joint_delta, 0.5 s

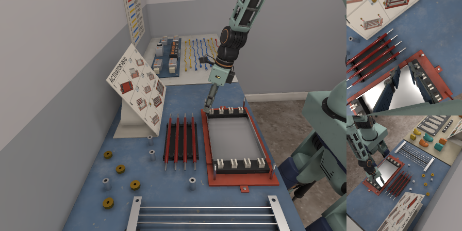R joints 54 31 9 127 29 10 -54, 371 -279 87, 27 -4 -96, -34 -94 -5, 29. Torso joints 403. Base. Camera 451 459 564, 8 -82 -57, -100 -4 -8

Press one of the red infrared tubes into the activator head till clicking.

R235497306490554542783496 B500500500
